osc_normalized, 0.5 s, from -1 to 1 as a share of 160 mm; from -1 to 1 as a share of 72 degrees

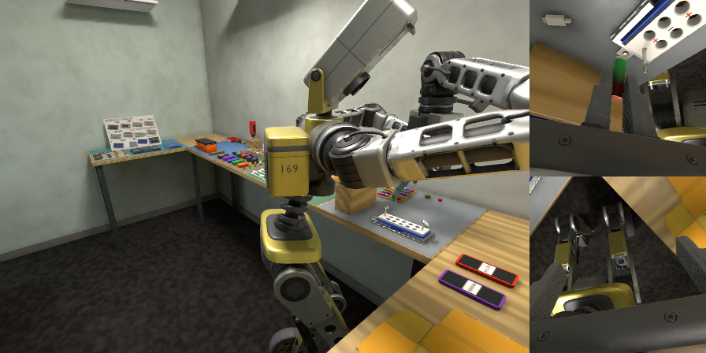R 240 -160 310, 0 0 -100, 0 -100 0, 110. L 357 133 111, -41 20 -89, -52 -85 5, 12. Base. Camera -160 -718 498, 4 94 -33, 100 -6 -4

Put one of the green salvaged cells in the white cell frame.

[0.000, 0.000, 0.000, 0.000, 0.000, 0.000, -1.00, -0.166, -0.270, -0.147, 0.142, 0.178, 0.048, 0.99, 0.000, 0.000, 0.000]
